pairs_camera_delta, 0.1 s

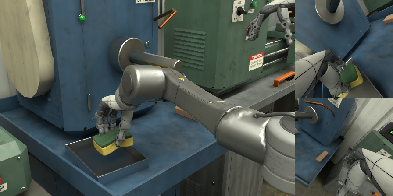R 391 -188 1047, 0 93 36, -70 -26 67, 104, tips 9 -10 133, 25 112 135, 7 113 135, -11 113 131. L -90 98 891, -19 89 41, 49 45 -74, 45, tips 13 -17 134, 25 -78 136, 6 -77 136, -11 -73 131. Camera 483, 0 -94 -35

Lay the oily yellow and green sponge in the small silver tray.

R: position x=+0 y=+0 z=+0 rotation rx=-0.1 ry=+0.0 rz=+0.0 | L: position x=-17 y=+4 z=-6 rotation rx=-0.1 ry=-0.3 rz=+0.3 grip=-15 thumb thumb_x=+1 thumb_y=-7 thumb_z=-1 index index_x=+0 index_y=+3 index_z=+0 middle middle_x=+0 middle_y=+2 middle_z=-1 ring ring_x=+0 ring_y=+1 ring_z=-1
